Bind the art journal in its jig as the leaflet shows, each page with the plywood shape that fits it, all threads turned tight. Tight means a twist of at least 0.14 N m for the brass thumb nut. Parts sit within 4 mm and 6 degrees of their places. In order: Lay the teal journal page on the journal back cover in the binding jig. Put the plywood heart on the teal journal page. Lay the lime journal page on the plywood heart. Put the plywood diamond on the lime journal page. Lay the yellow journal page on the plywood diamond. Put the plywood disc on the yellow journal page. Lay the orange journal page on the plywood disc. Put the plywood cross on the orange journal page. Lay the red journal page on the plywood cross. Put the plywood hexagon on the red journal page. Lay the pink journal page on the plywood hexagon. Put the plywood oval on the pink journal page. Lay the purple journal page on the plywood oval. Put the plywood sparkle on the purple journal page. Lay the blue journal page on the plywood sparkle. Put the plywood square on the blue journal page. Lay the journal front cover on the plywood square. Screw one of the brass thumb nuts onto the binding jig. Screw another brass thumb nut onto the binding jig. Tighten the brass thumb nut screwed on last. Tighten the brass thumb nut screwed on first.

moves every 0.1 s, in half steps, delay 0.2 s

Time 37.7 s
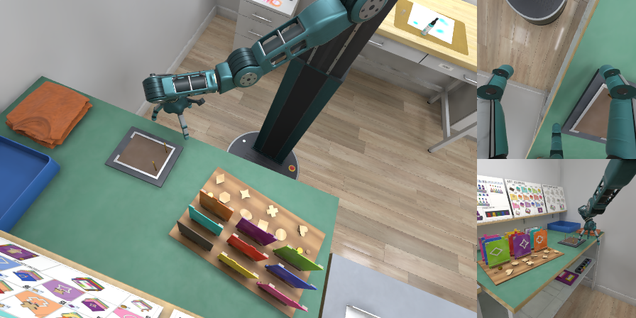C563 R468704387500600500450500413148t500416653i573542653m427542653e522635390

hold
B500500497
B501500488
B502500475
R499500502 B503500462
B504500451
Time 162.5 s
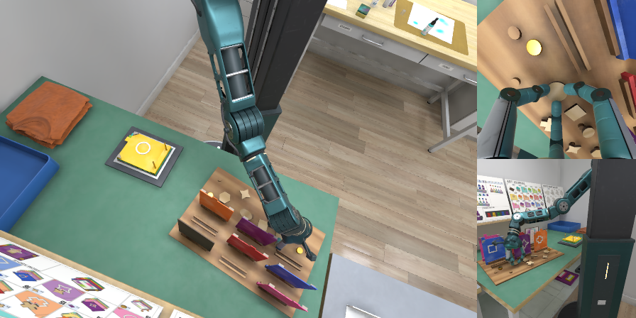C563 R567712283500600500400500504026t500480650i520511651m482511651e521636341

Rt500503499i493496497m508496497
Rt500503499i492496497m508495497
hold
R499504502
R499498502
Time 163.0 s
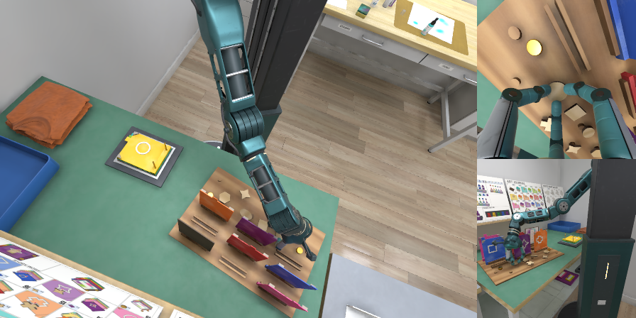C563 R567712283500600500400500504025t500481650i519511651m482510651e521636341

R499490502
R500484500t500502499i494497497m506496497
R500484500t500501499i496498498m505497498
R500490500
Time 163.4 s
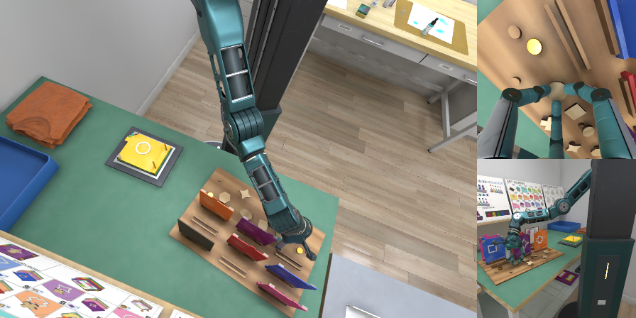C563 R567711284500600500400500504025t500481651i519511651m482510651e521637342

Rt500501500
hold
R500500500
hold
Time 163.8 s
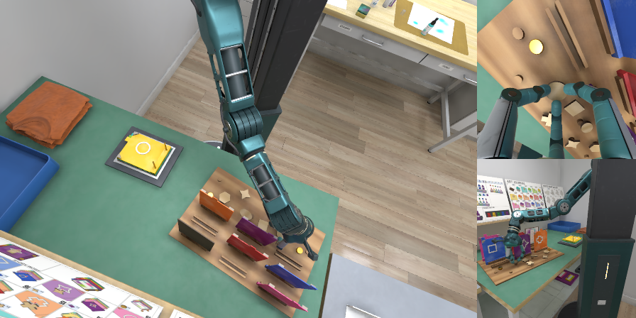C563 R567709284500600500400500504025t500480651i519511651m482510651e520637342

hold
R499486504498498501500
R500472506497492503500
R502472515492482506500
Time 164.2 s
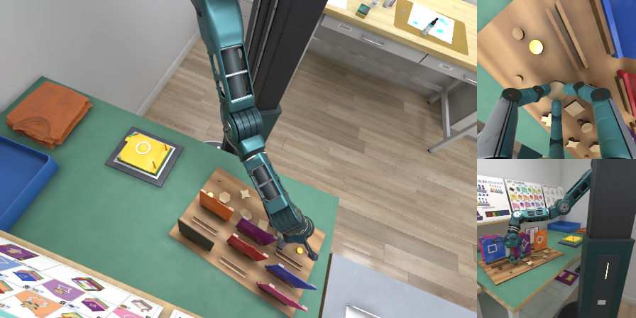C563 R567708284500600500400500504025t500480651i519511651m482510651e520638342

R499480525488472511500
R493486531485468514500t500502499i496497498
R486486531485466516500
R478488533485466516500i495497498m505497497
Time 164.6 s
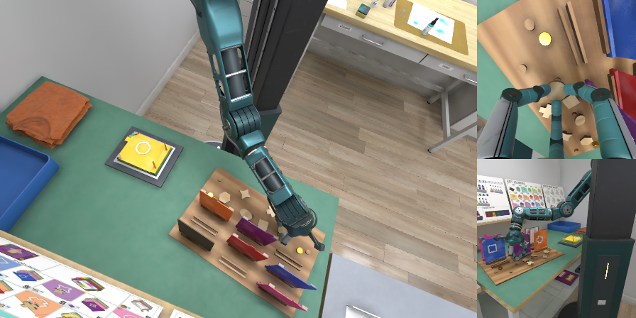C563 R567703288494599491401492487025t500480651i519511651m482510651e520642348

R467490534487466517500m505497498
R456492535487466517500t500503499m506497497
R445494536486468519500t500504498i493496497m507496496
R436496539486468519500m508496496
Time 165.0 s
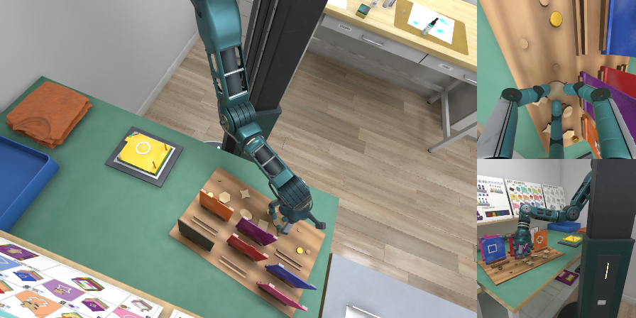C563 R560701294486597478409479465025t500480651i519511651m482510651e517648357

R429498541486466519500
R422498543486466519500
R418500544486468519500
R415500545486468519500
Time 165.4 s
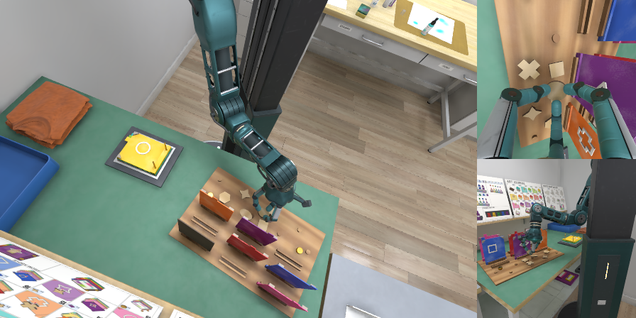C563 R546700302481591464423463447025t500480651i519511651m482510651e509655369

R415500545488466519500
R416498544488466519500
R416498542490468520500
R417496540489468522500
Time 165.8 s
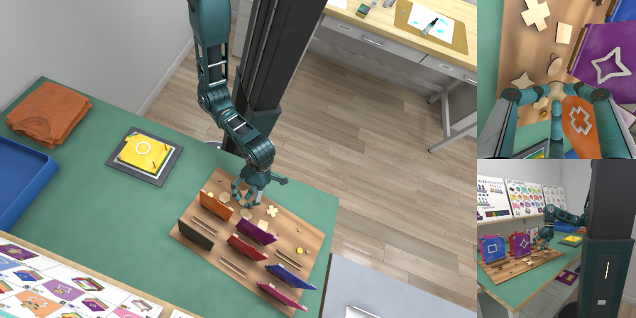C563 R528700311481585450443449435025t500480651i519511651m482510651e499660385

R417496540489468522500
R415494539491468522500
R413492539493466523500
R412490536495466524500
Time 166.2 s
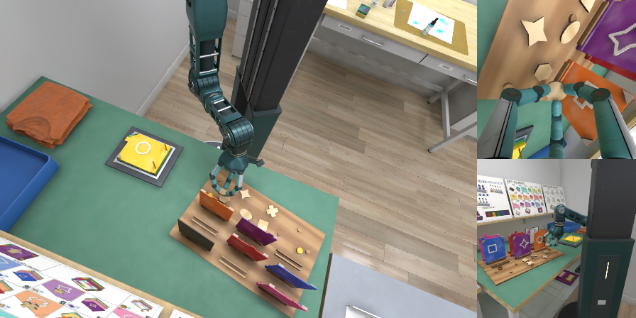C563 R511698320482578440468438429025t500480651i519511651m482510651e491660400

R413486539497468524500
R413482539499468523500
R415478539503468524500
R418476538506468523500
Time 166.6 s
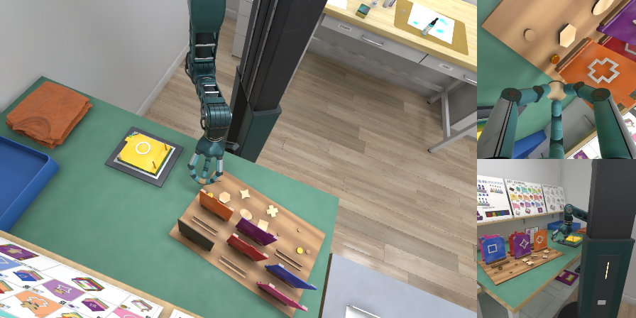C563 R493695328485574434496433426025t500480651i519511651m483510651e490657415

R421474535508468523500
R419474532511468524500
R420474528514468523500
R421478526517470520500
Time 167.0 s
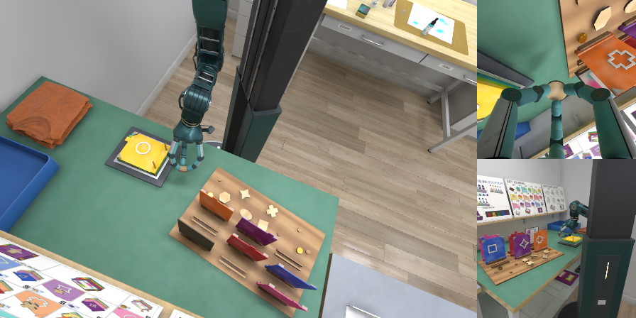C563 R476690336489576436524439424025t500480651i519511651m483510651e499656421

R422484524520472518500
R424492525524472518500
R424500523526472516500
R428506524528472512500
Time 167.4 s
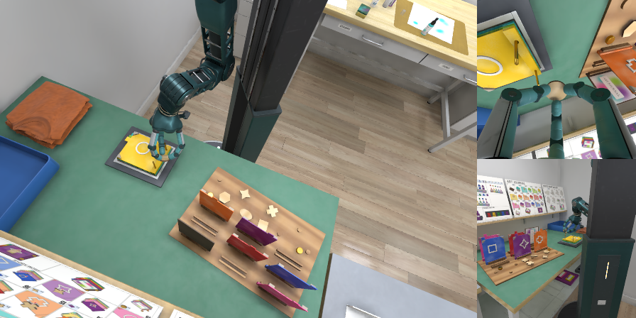C563 R461687342493583445547454425025t500480651i519511651m483510651e505658412

R434512524529474509500
R443520523531474507500
R452526521532474505500
R463534520532474505500
